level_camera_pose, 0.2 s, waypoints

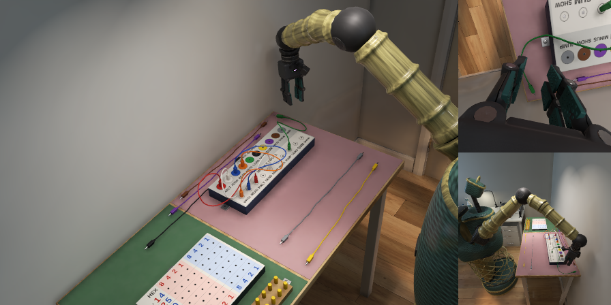R 141 1133 1623, 5 99 -14, -92 -1 -40, 36. Base. Camera 1270, -6 65 76, 100 9 0
R535783656505599486408499460036 B500500500

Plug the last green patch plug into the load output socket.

R533791662502600497430499428036
